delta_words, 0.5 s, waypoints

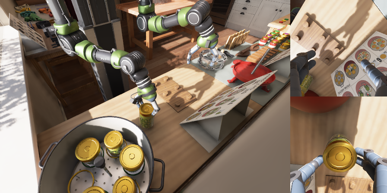R 1 504 389, 0 100 0, -74 0 67, 65, tips 0 -40 145, 12 42 146, -12 42 146. L 288 399 617, 0 100 0, 95 0 -31, 100, tips 0 59 145, 12 -58 147, -12 -58 147. Base. Camera 641, -1 73 68, 100 2 0

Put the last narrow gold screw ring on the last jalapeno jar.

R left 4 down 8 away 1 cw 46 close 15t500531491i500472494m500474495 L near 1 tipaway 0 open 1t500500500i500499500m500500500 B499500500
